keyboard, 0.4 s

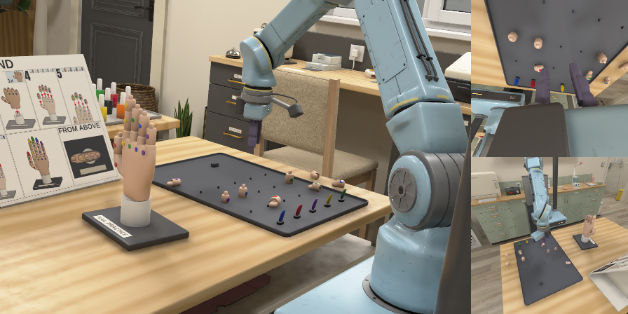R 71 339 1355, 0 100 0, 26 0 97, 29. Base. Camera 466, 3 27 96, 100 -10 0

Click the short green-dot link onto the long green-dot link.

> d69 f47 w62 q16
